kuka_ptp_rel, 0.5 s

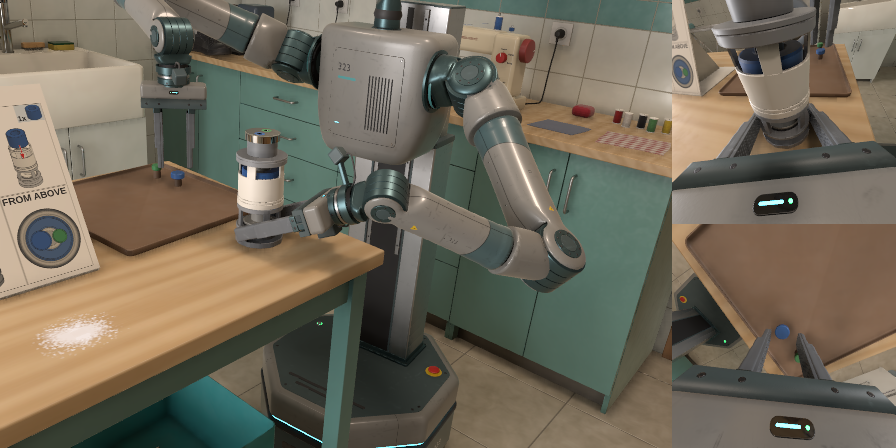R joints 124 48 -122 126 -75 73 24, 482 -246 58, 0 0 -100, 72 -70 0, 48. L joints 41 42 -41 115 94 -54 148, 572 52 26, 17 -90 -41, -98 -18 0, 83. Torso joints 594. Base. Camera 1387 708 473, -79 -47 -38, -54 84 8

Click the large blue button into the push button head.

R: PTP_REL {A1 -0.40, A2 -0.29, A3 -0.02, A4 -0.07, A5 -0.32, A6 -0.28, A7 0.25}
L: GRIP(73.3)
